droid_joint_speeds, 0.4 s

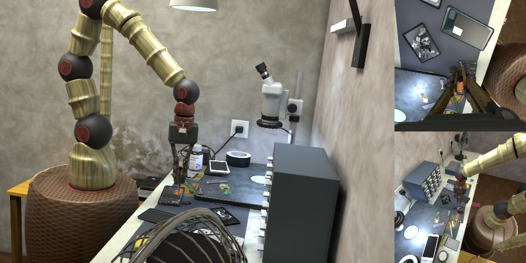R joints 4 -20 29 124 0 47 -112, 361 -24 100, 0 0 -100, -95 -30 0, 8. Torso joints 25. Camera 698 -1161 519, -24 95 -22, 96 26 8

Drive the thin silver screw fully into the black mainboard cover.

[0.00, 0.00, 0.00, 0.00, -0.01, 0.01, -1.98, 1.00, 0.000]
